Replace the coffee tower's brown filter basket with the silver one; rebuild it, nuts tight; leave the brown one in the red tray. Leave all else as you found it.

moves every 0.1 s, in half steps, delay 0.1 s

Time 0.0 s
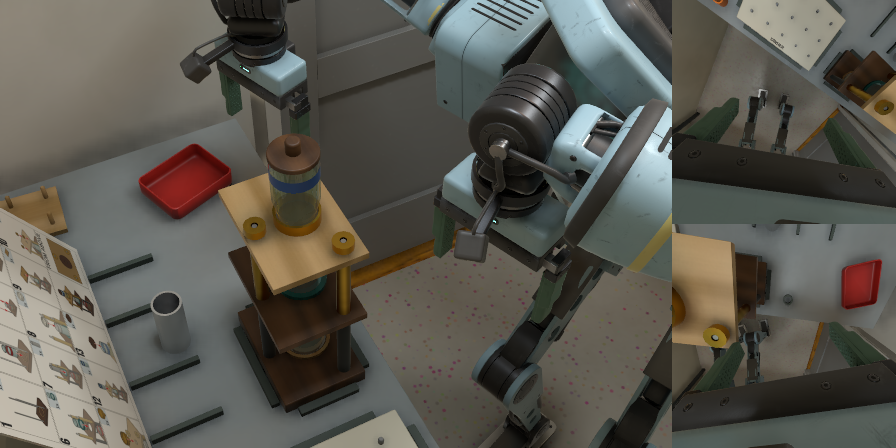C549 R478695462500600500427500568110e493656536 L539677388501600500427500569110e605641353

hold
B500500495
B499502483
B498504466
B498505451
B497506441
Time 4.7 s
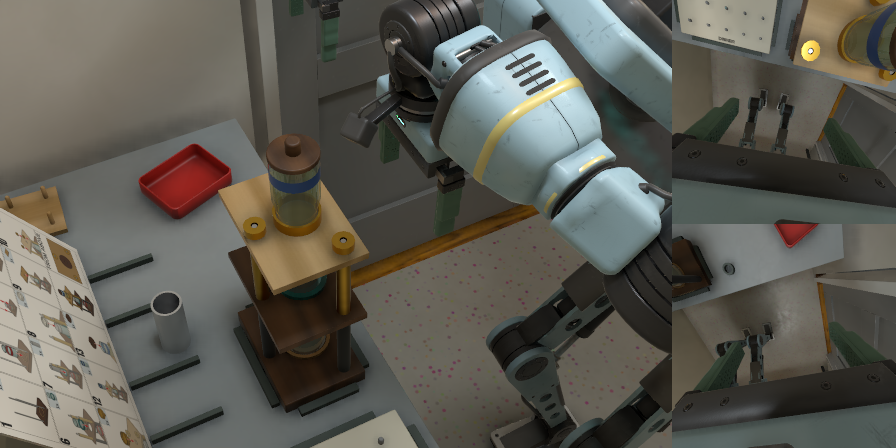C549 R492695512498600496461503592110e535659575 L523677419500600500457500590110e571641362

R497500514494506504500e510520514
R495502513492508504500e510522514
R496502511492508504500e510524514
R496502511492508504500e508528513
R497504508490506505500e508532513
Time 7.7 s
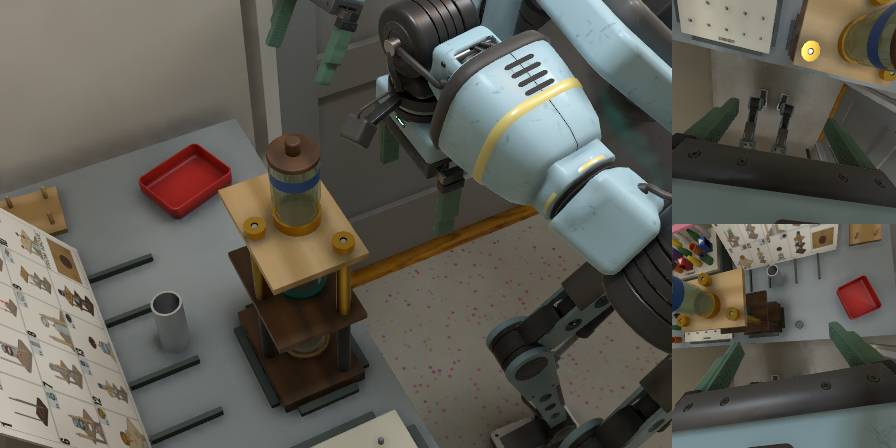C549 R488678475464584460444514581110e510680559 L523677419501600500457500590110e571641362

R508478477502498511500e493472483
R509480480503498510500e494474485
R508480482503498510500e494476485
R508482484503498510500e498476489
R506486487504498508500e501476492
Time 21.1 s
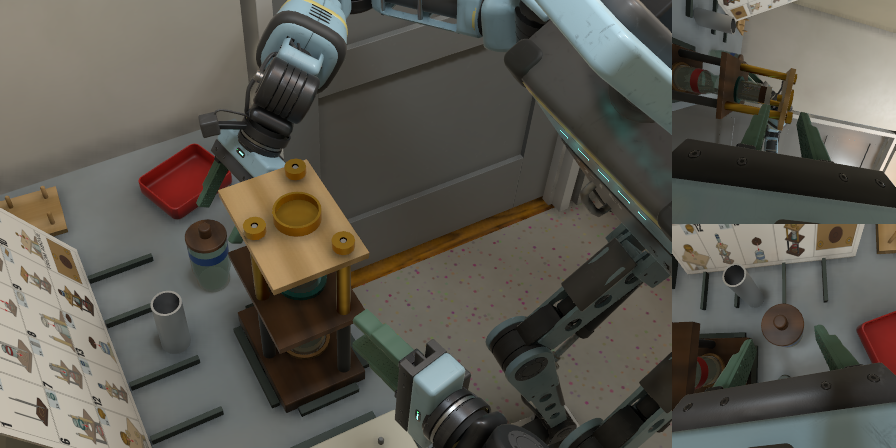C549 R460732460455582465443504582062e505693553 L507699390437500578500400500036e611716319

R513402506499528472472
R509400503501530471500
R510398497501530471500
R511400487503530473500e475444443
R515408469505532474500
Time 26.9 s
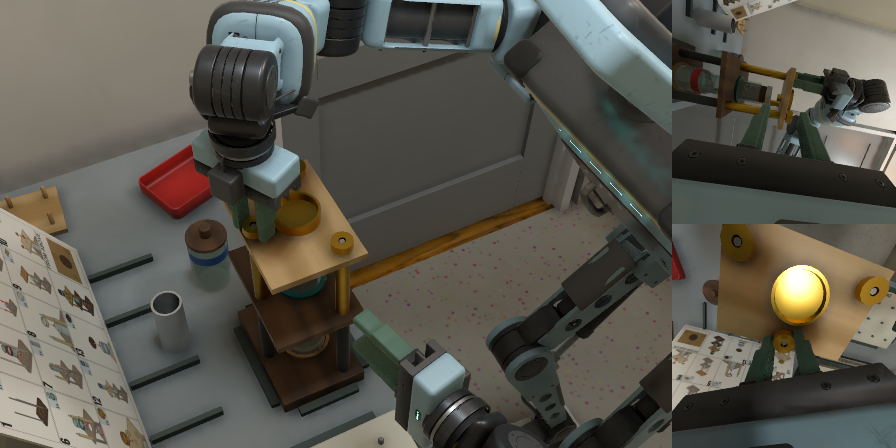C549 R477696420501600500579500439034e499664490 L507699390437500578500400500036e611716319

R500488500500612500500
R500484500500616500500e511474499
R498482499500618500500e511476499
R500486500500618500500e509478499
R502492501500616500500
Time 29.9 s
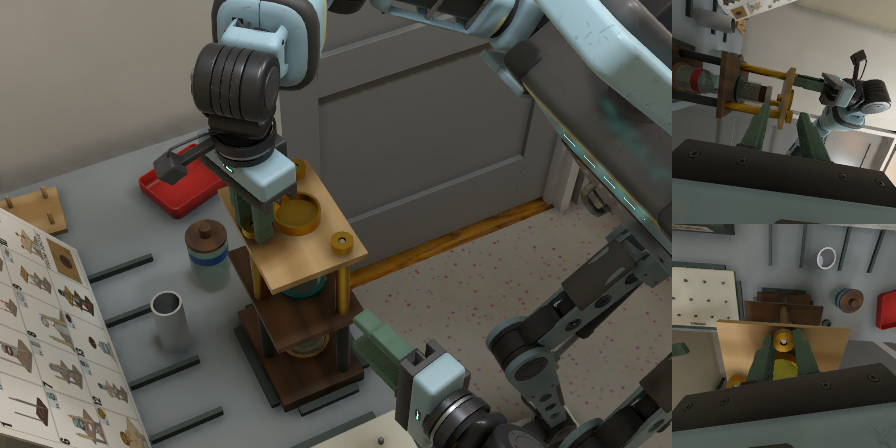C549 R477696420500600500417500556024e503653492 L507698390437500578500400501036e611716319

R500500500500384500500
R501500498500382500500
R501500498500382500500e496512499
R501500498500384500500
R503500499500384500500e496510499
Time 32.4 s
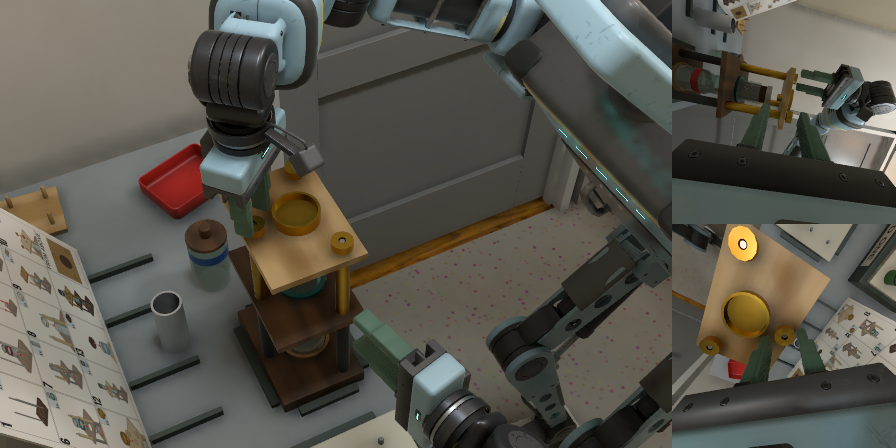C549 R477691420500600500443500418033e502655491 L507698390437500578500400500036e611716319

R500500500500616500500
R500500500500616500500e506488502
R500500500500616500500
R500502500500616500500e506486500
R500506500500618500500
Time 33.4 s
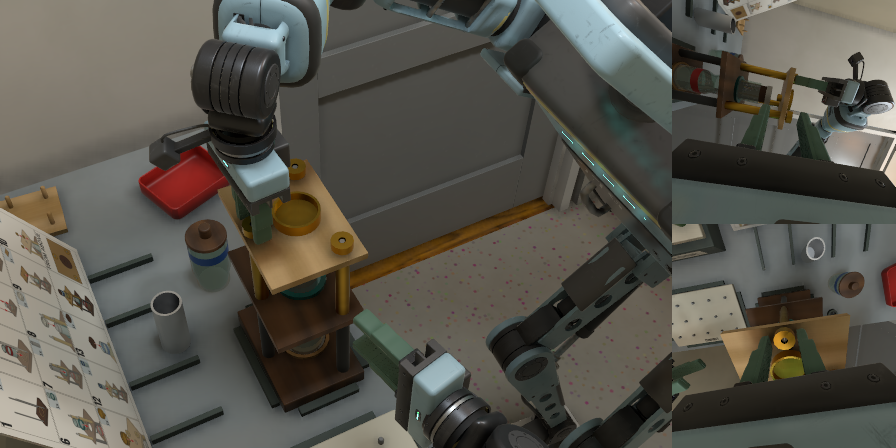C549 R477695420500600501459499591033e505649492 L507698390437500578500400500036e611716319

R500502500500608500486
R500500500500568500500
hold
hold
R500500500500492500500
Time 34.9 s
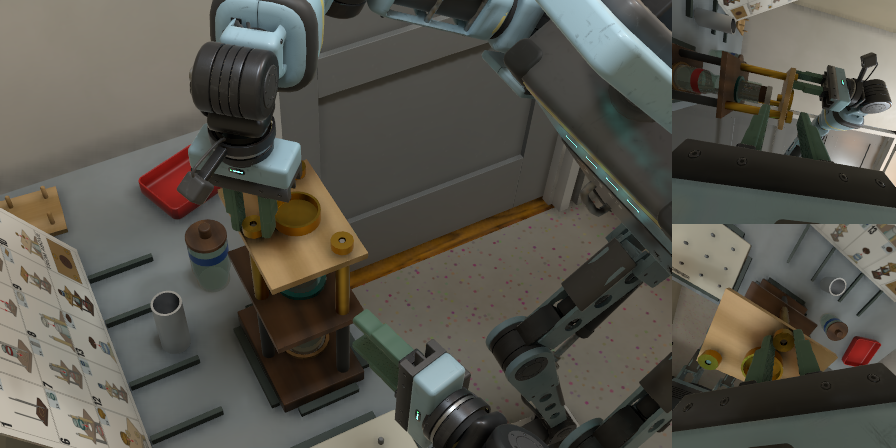C549 R477695420500600500402500519026e502653492 L507699390437500578500400500036e611716319

R500502500500382500500
R501502498500382500500
R502502501500384500500e495510496
R502502501500384500500
R502502501500382500500e496508499
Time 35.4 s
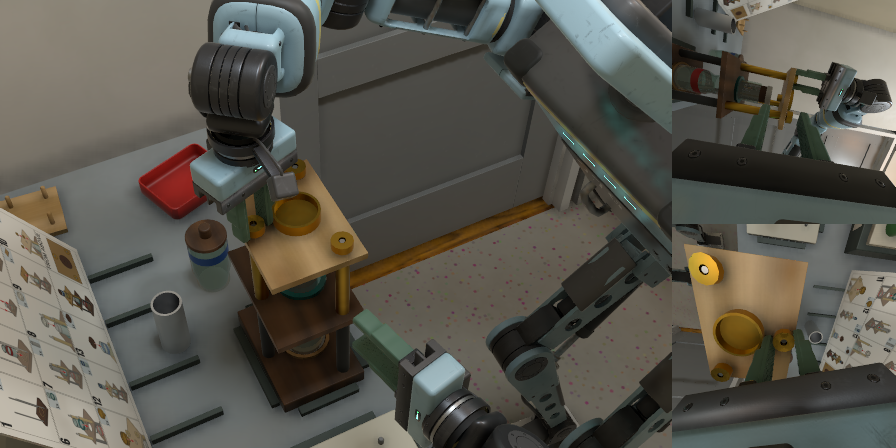C549 R477695420500600500439501420026e501657491 L507699390437500578500400500036e611716319

R502502501500382500500
R502502501500384500500
R502502501500384500500e497508501
R502502501500382500500
R502502501500390500500
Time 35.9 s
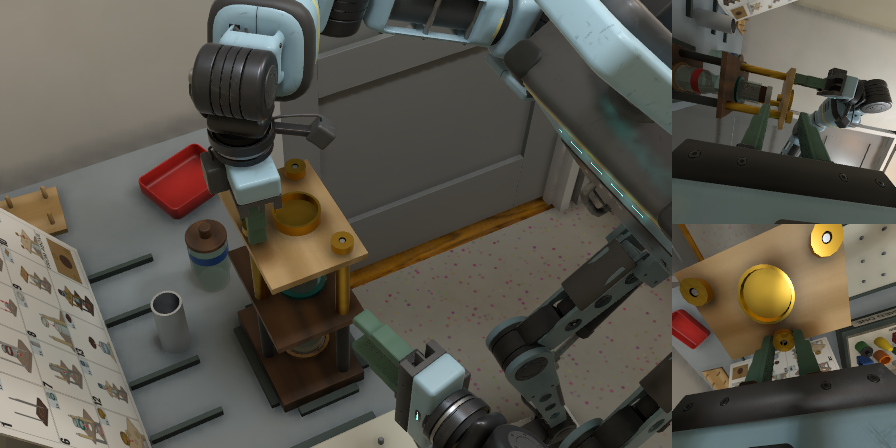C549 R477695420500600501554500416026e500660491 L507699390437500578500400500036e611716319

R501502503500432500500
hold
hold
R501502503501500498500
hold
hold
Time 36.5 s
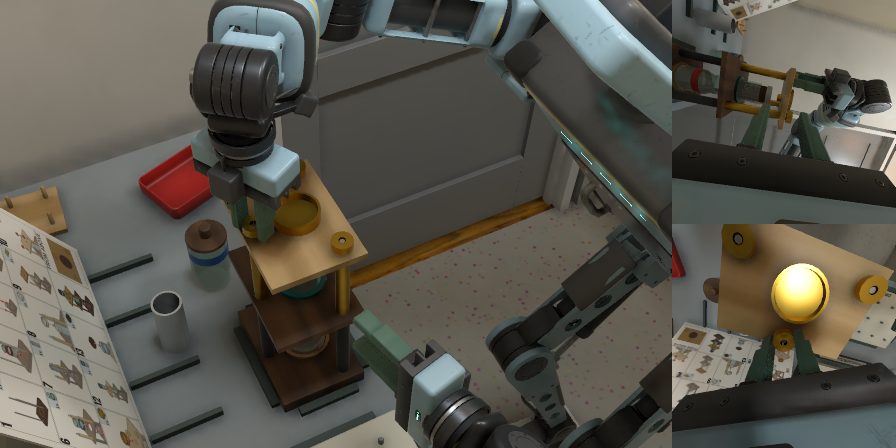C549 R477695420500600500584500446026e499662491 L507699390437500578500400500036e611716319

R501500503501550498510e503490503
R501496503501600498507
R501490503500618500500e506482502
R500484500500618500500e509478499
R501482498500618500500e510480497
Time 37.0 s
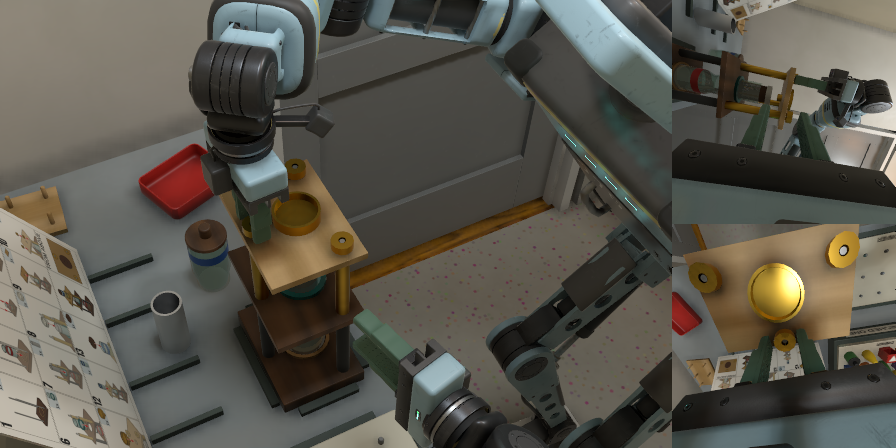C549 R477693420500600500529500404033e501658491 L507699390437500578500400500036e611716319

R501488498500618500500e507486498
R500492500500616500500e506486500
R500498500500616500500e506488502
R500500500500616500500
R500500500500616500500e506488502
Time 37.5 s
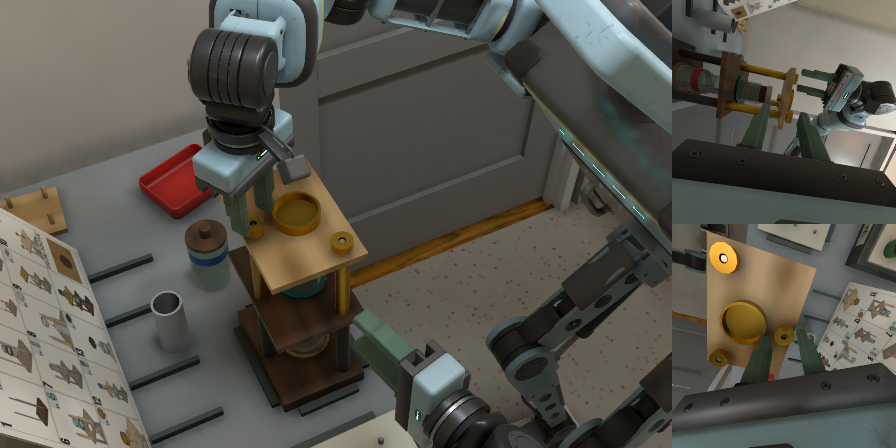C549 R477691420500600500426500432033e502654491 L507699390437500578500400500036e611716319

R500500500500618500500
R502498501500618500500
R500502500500616500500e506488502
R500506500500616500500
R500510500500616500500e506488502
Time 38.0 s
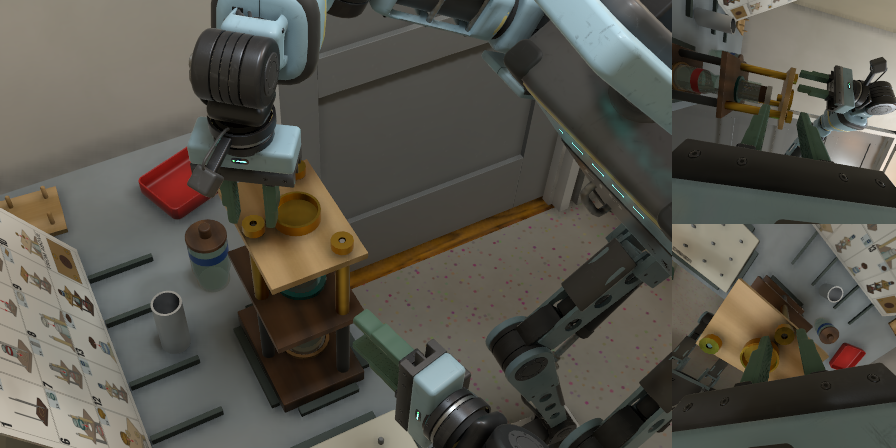C549 R477691420500600501407500536033e504651491 L507698390437500578500400500036e611716319

R500516500498616499500e505486504
R500516500498616499500e505488504
R500512500500618500500e506490502
R500506500500618500500e507488498
R500502500500608500486
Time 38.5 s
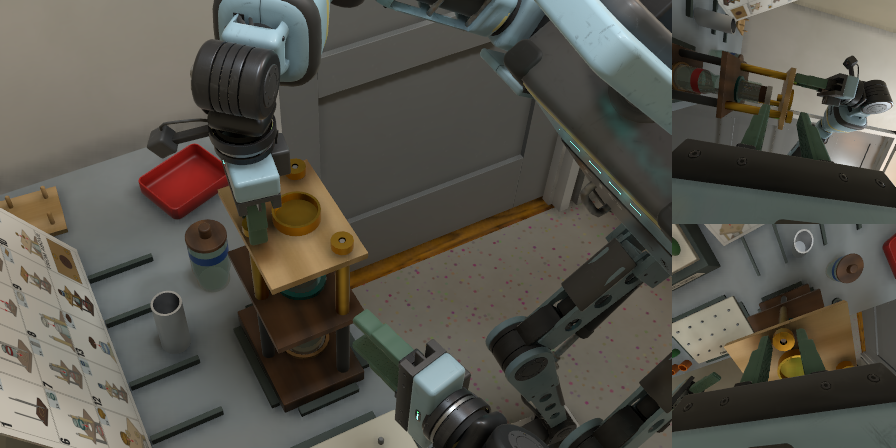C549 R477695420500600501492499600033e505648492 L507698390437500578500400500036e611716319

R500500500500566500500
R500500500500524500500
hold
R500500500500492500500
R500500500500450500490e497502501
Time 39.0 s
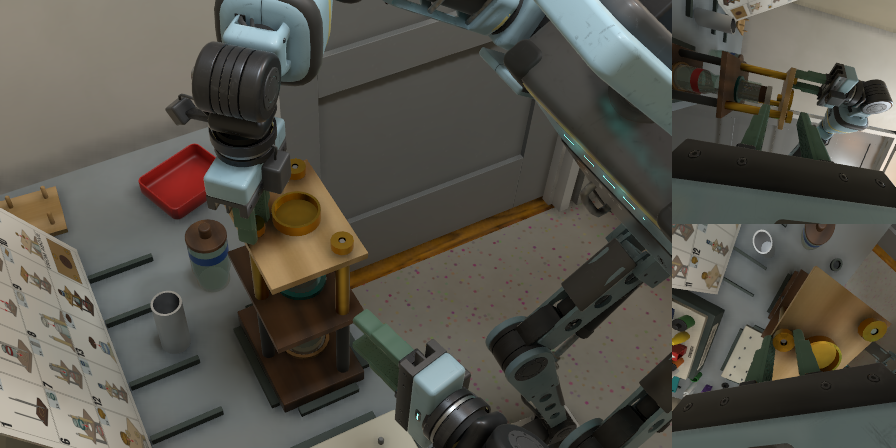C549 R477695420500600501532499595025e506647492 L507699390437500578500400500036e611716319

R500500500500406500500
R500500500500386500500e491516501
R500500500500384500500
R500500500500384500500e492514499
R500500500500382500500
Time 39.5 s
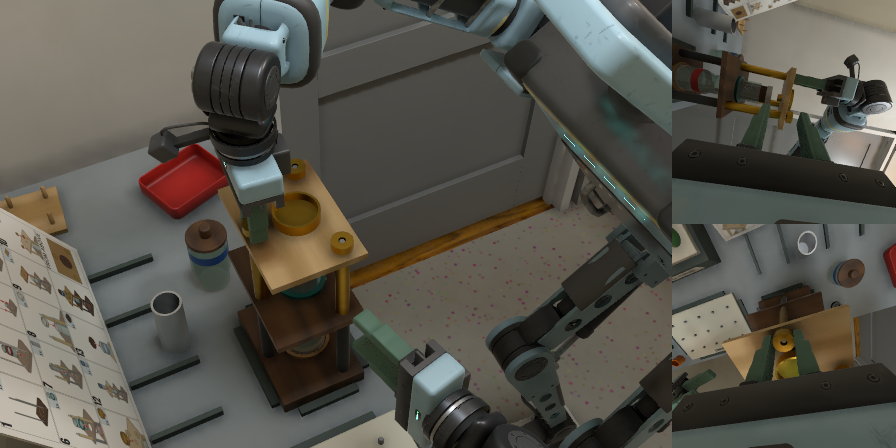C549 R477695420500600500454500589025e504650492 L507699390437500578500400500036e611716319

R500500500500382500500e492514499
R500500500500384500500
R501500498500384500500e496512501
R501500498500382500500
R501500498500382500500
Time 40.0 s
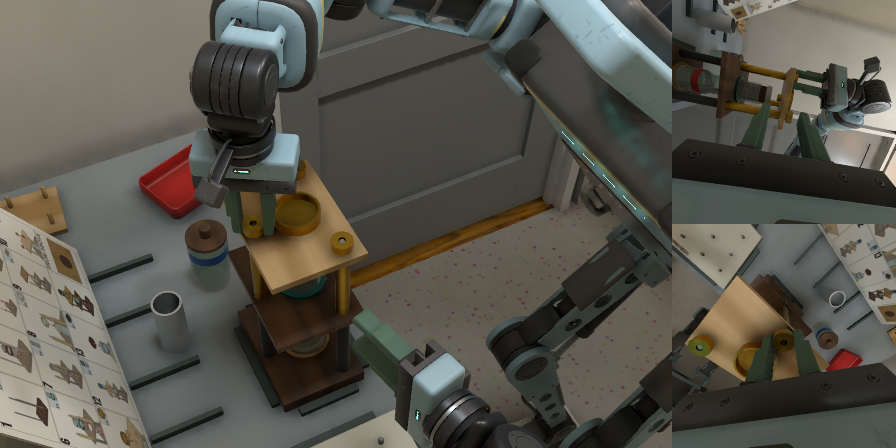C549 R477695420500600500401500486025e502655492 L507699390437500578500400500036e611716319

R501500498500384500500e496510499
R503500499500384500500
R503500499500382500500
R502500501500382500500e496508499
R502500501500384500500
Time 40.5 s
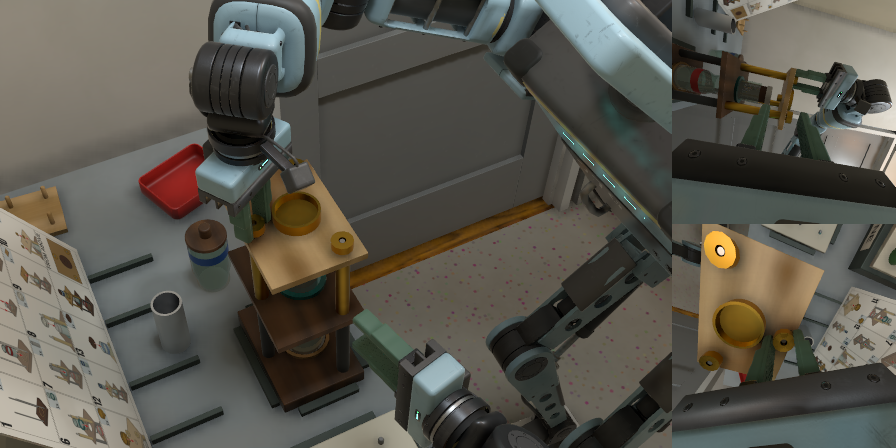C549 R477695420500600500459500409025e500658491 L507699390437500578500400500036e611716319

R502500501500384500500
R502500501500382500500e497506497
R502500501500382500500
R502500501500392500500
R501500503501434498500
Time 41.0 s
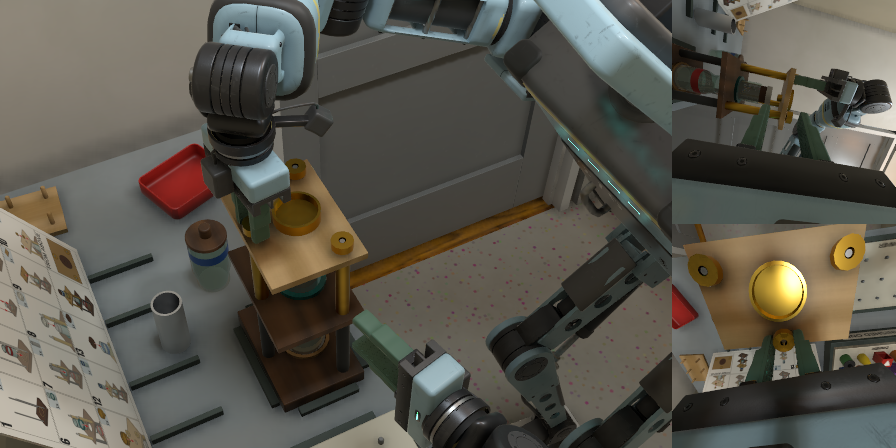C549 R477695420500600500564500423025e500660491 L507699390437500578500400500036e611716319

R501500503501476498500
hold
hold
R501498503500550500510e503488503
R501496503500600500508
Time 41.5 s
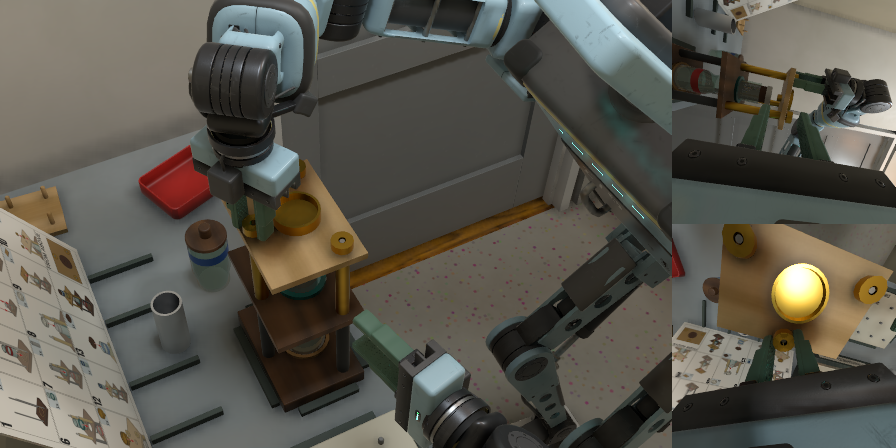C549 R477695420500600500584500446025e499661491 L507699390437500578500400500036e611716319

R501488503501618498500
R500484500501618498500e508480494
R501484498500618500500e510476497
R502486501500618500500e507480498
R500492500500616500500e506486500
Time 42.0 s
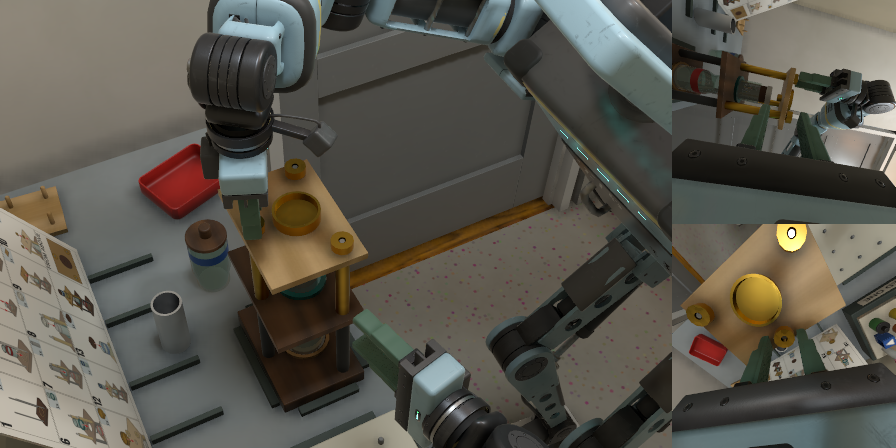C549 R477692420500600500495500400033e501657491 L507698390437500578500400500036e611716319

R500498500500616500500e504488499
R500500500500616500500
R500500500500616500500e506488502
R500500500500618500500
R500500500500616500500e506486500
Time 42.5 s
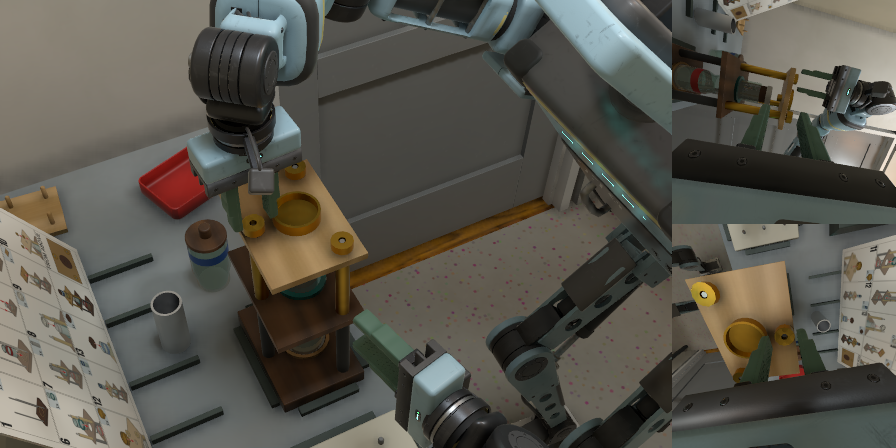C549 R477691420500600500408500460033e503653491 L507699390437500578500400500036e611716319

R500504500501616498500
R500506500501618498500e506488500
R500510500500618500500
R500514500500616500500
R500516500500616500500e505490504
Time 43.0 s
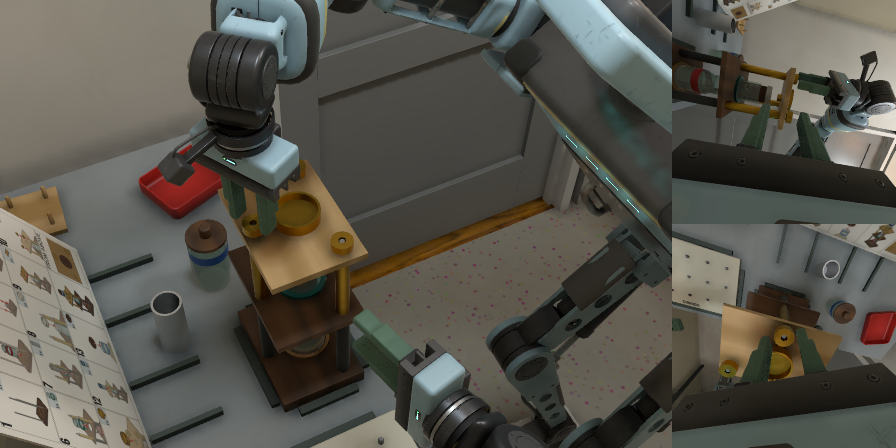C549 R477693420500600501432500573033e504650491 L507698390437500578500400500036e611716319

R500512500500616500500e509484503
R500506500500616500500e510484501
R500502500500608500486
R500498500500568500500
hold
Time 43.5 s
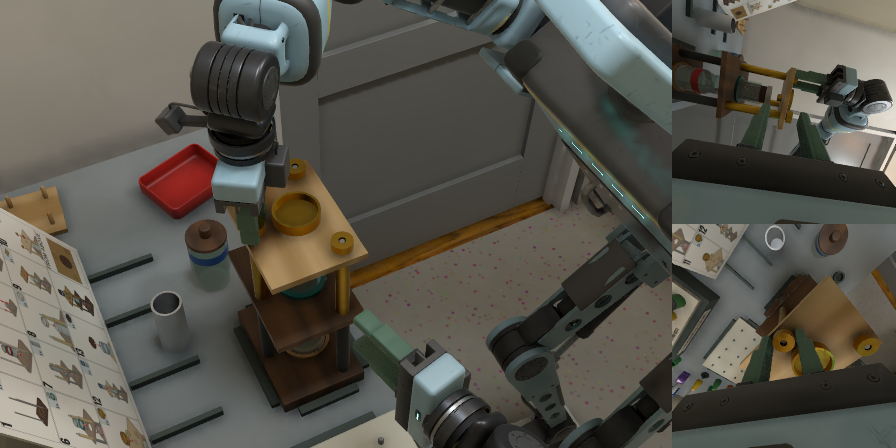C549 R477695420500600501528499596025e506647491 L507698390437500578500400500036e611716319

hold
R500500500500492500492
R500500500500450500500e497504501
R500500500500406500500
R500500500500388500500e490516503
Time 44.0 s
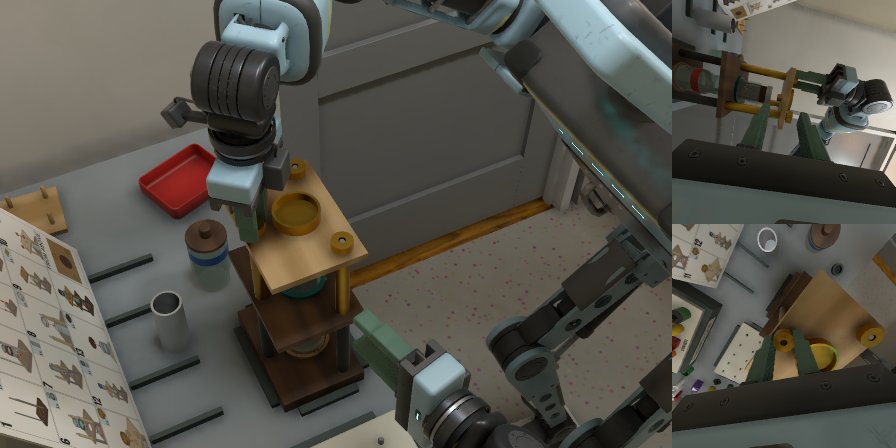C549 R477695420500600501516499599024e506647491 L507698390437500578500400500036e611716319

R500500500500384500500
R500500500500382500500e493514502
R500500500500382500500
R500500500500384500500e494512500
R500500500500384500500
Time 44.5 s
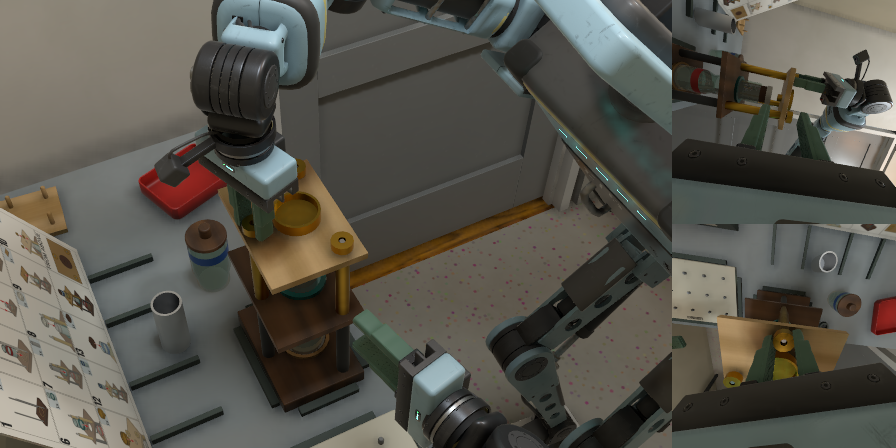C549 R477695420500600501420500559024e503652492 L507699390437500578500400500036e611716319

R500500500500384500500
R500500500500382500500e494514500
R501500498500382500500
R501500498500384500500e496510499
R502500501500384500500
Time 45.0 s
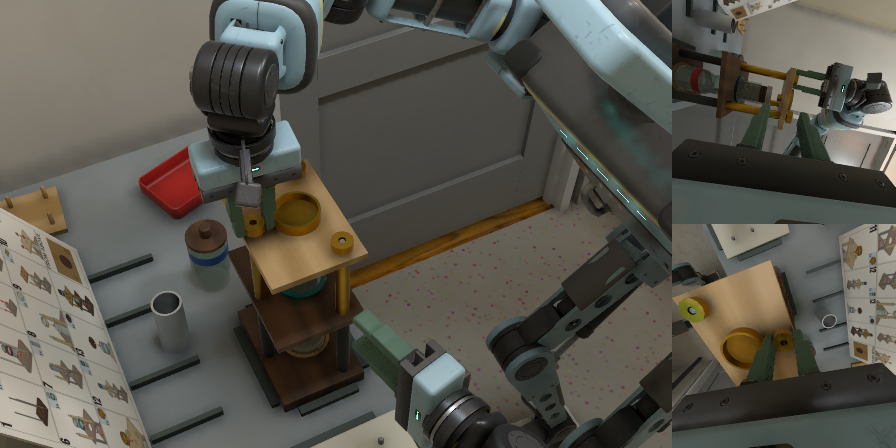C549 R477695420500600500417500444024e501656492 L507699390437500578500400500036e611716319

R502500501500384500500e496510501
R502500501501384498500
R502500501500382500500e496510499
R502500501500382500500
R502500501500384500500e497506497
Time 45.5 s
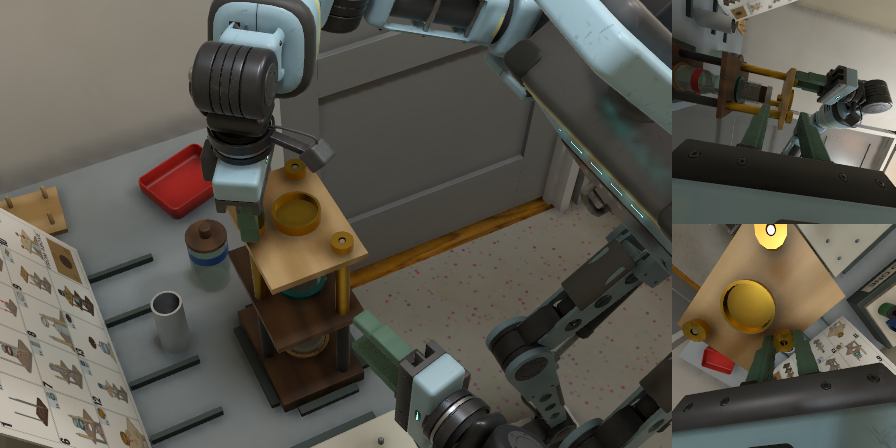C549 R477695420500600500513500401024e500659491 L507699390437500578500400500036e611716319

R502500501500384500500
R502500501500390500500
R502500501500432500500
hold
R501500503500496500500
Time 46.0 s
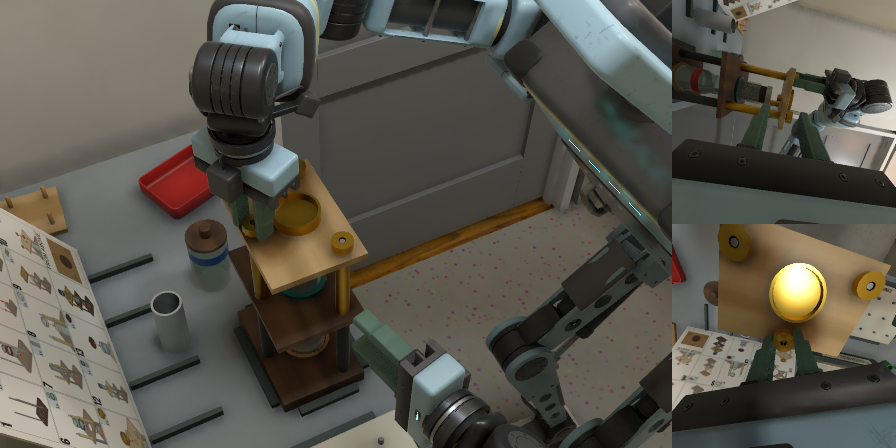C549 R477695420500600500583500444024e499661491 L507699390437500578500400500036e611716319

hold
hold
R501500503500552500510e502488501
R501496503500602500509
R500488500500618500500e507482498
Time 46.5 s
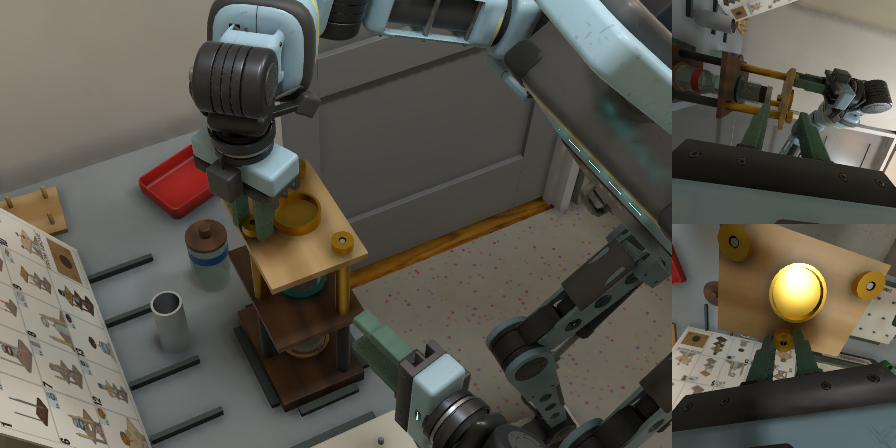C549 R477694420500600500567500426034e500660491 L507699390437500578500400500036e611716319

R500484500500616500500e509480499
R500484500500616500500e508480496
R501488498500618500500e508484496
R500492500500616500500e507484498
R500498500500616500500e506488502
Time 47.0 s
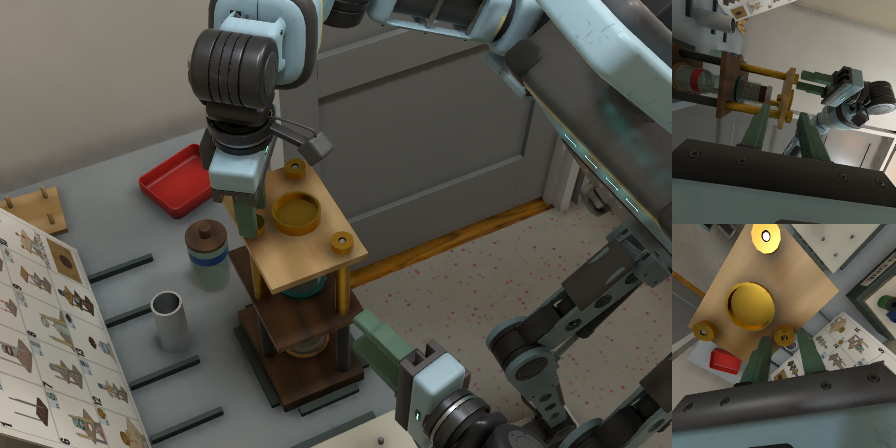C549 R477691420500600500463500407033e502655491 L507698390437500578500400500036e611716319

R500498500500618500500
R500500500500618500500
R500500500500616500500e506486500
R500500500500616500500
R500502500500616500500e508486503
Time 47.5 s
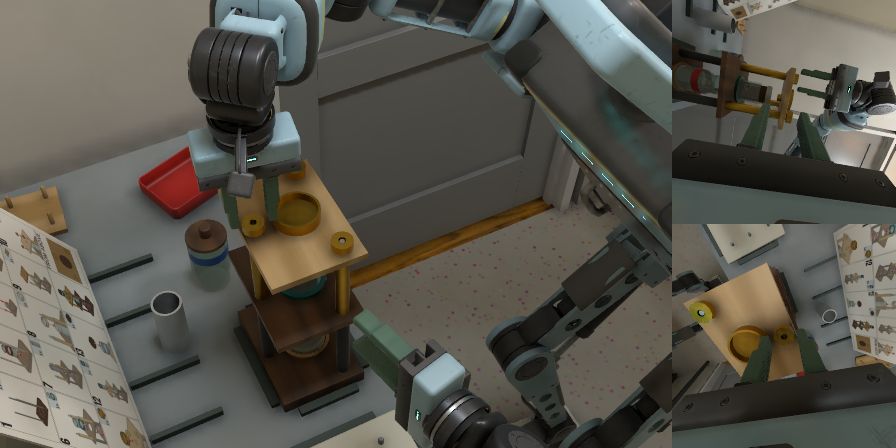C549 R477691420500600501402500481033e503653491 L507699390437500578500400500036e611716319

R500506500498618499500
R500510500500616500500e505490504
R500516500500616500500e505490504
R500516500500616500500e506488502
R500512500498618499500e505488504
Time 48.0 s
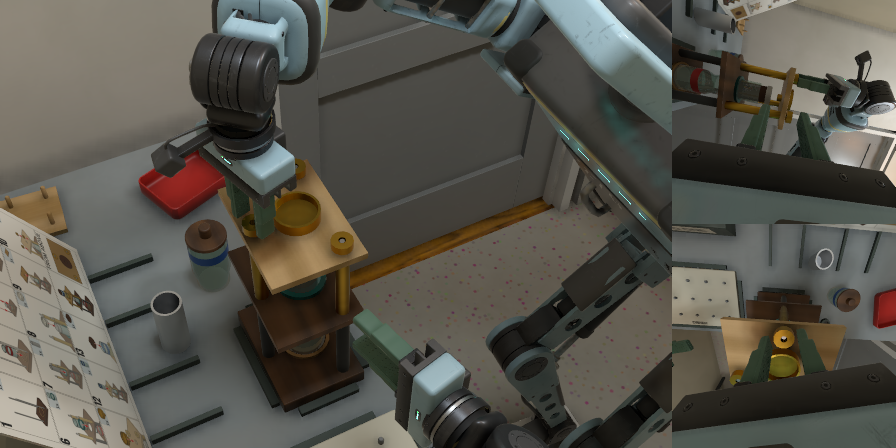C549 R477693420500600501440499580033e504649491 L507698390437500578500400500036e611716319

R500506500498618499500e506486500
R500500500500608500486
R500500500500566500500
R500500500500524500500
hold
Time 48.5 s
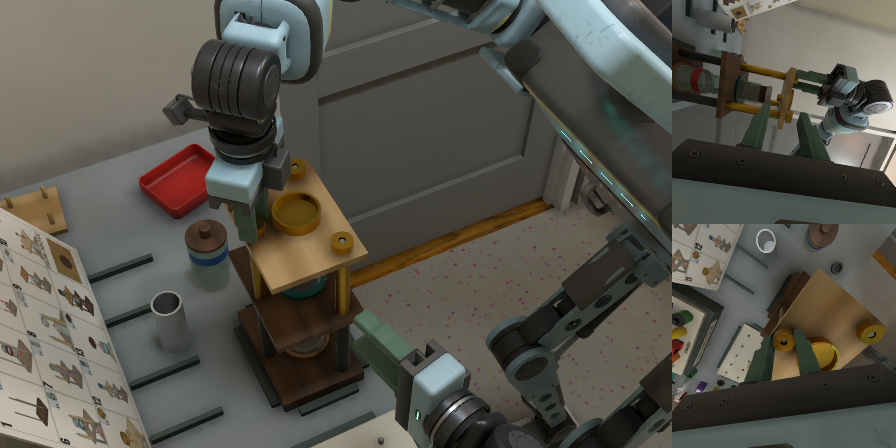C549 R477695420500600500532500595026e506646492 L507698390437500578500400500036e611716319

R500500500500490500500
R500500500500448500500
R500500500500406500490e493510502
R500500500500388500500
R500502500500384500500e491516501
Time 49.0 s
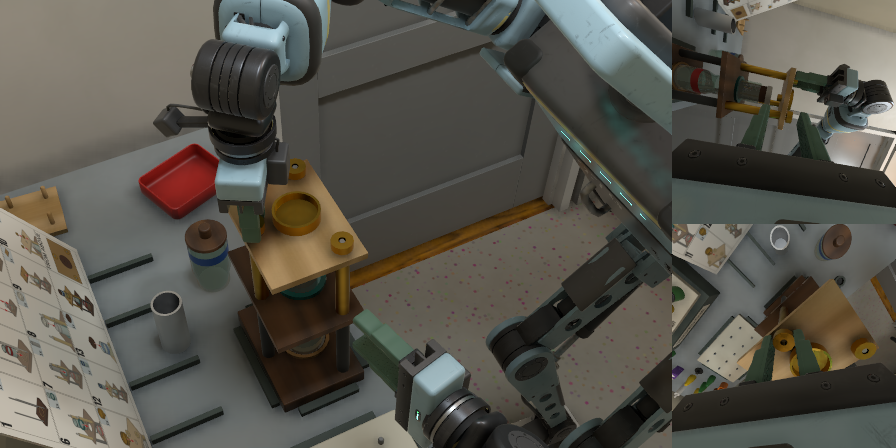C549 R477695420500600500485500599026e505649492 L507698390437500578500400500036e611716319

R500502500500384500500
R500502500500384500500e494512500
R500502500500382500500
R500502500500382500500
R500502500500384500500e494514500
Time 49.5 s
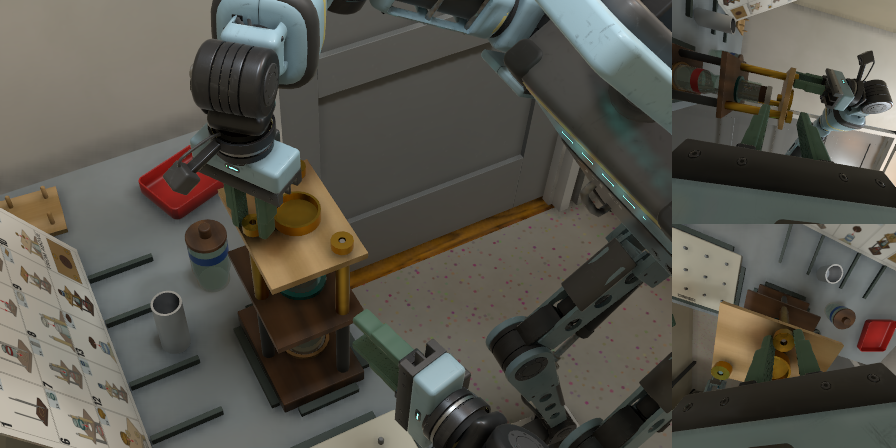C549 R477694420500600500408500540026e503652492 L507698390437500578500400500036e611716319

R500502500500384500500
R501502498500382500500
R501502498500382500500e496510499
R502502501500384500500
R502502501500384500500
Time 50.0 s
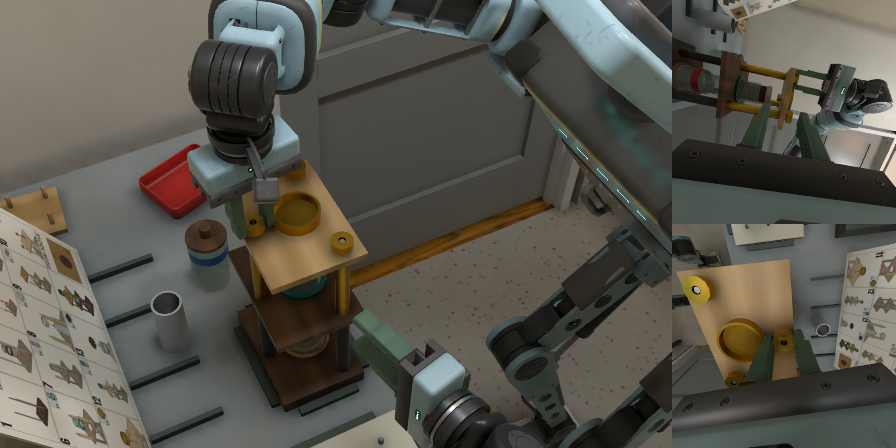C549 R477694420500600500431500428026e501656492 L507698390437500578500400501036e611716319

R502502501500382500500e496508499
R502502501500382500500
R502502501500384500500
R502502501500384500500e496510499
R502502501500382500500
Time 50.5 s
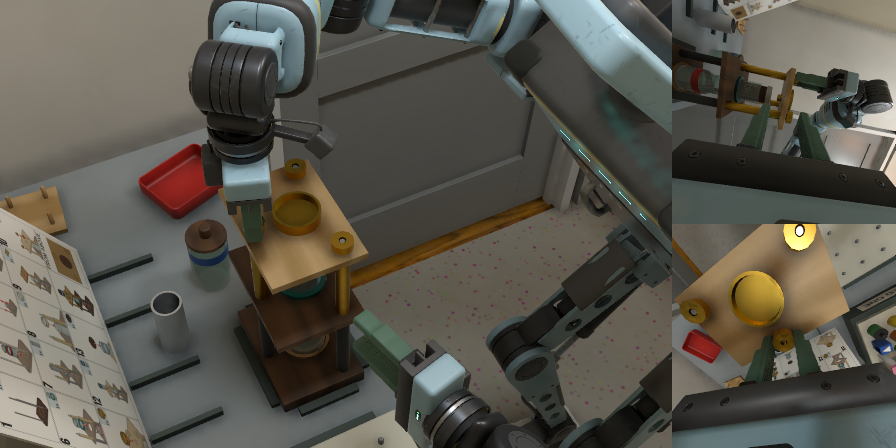C549 R477694420500600500534500406026e500659491 L507699390437500578500400500036e611716319

R502502501500390500500
R502502501500432500500e498502499
hold
hold
R501502503501500498500
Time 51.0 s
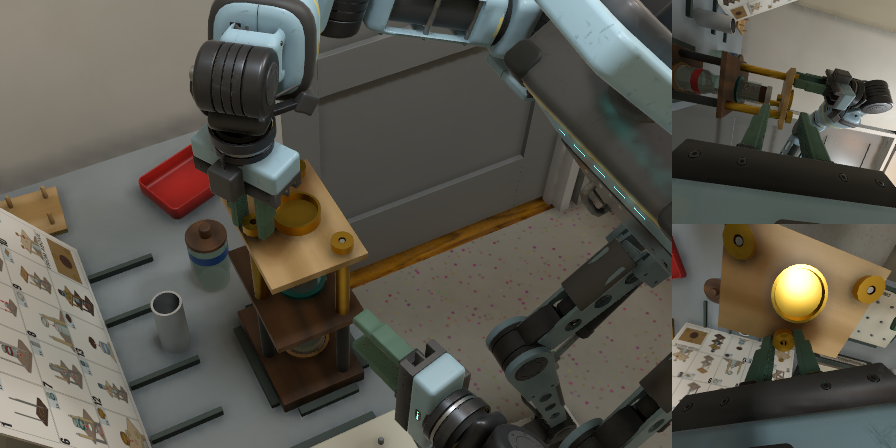C549 R477694420500600500584500445026e500660491 L507698390437500578500400500036e611716319

hold
hold
R502500501500550500510
R502498501500600500507
R499490502500618500500e506482500
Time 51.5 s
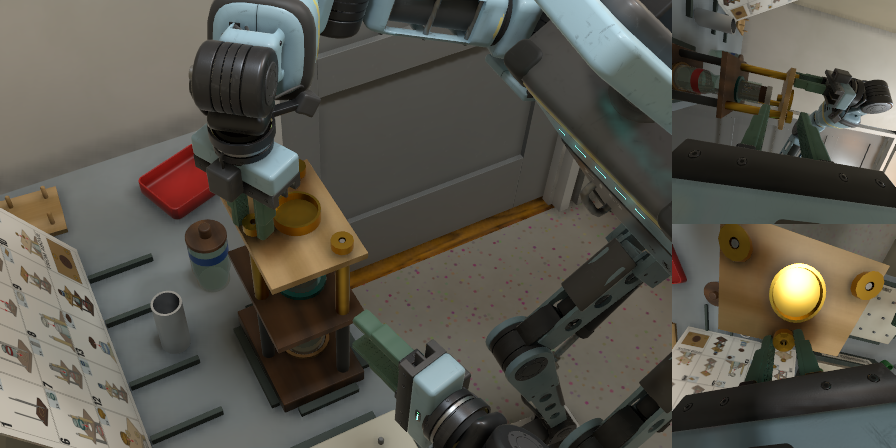C549 R477694420500600500568500426035e500660491 L507699390437500578500400500036e611716319

R499482502500618500500e509476499
R500482500500618500500e509480499
R501488498501616498500e508484494
R501492498500616500500e507486498
R500496500500616500500e506488502
